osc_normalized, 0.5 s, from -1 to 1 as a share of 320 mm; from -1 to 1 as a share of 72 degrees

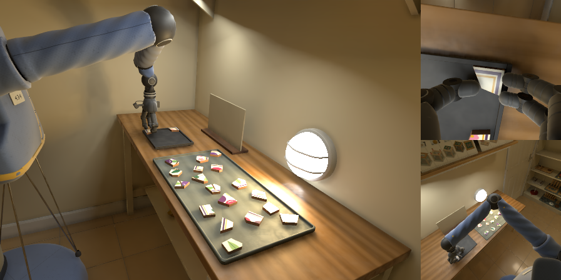R 619 282 24, 1 0 -100, -22 98 0, 29, tips 0 -28 159, 15 25 160, -15 23 160. Base. Camera 472 -1061 519, 32 87 -37, 95 -31 7

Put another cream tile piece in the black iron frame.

[0.004, -0.010, 0.068, 0.000, 0.001, 0.014, 0.44, 0.000, -0.036, 0.008, 0.000, 0.039, 0.007, 0.000, 0.036, 0.005, 0.000, 0.000, 0.000]
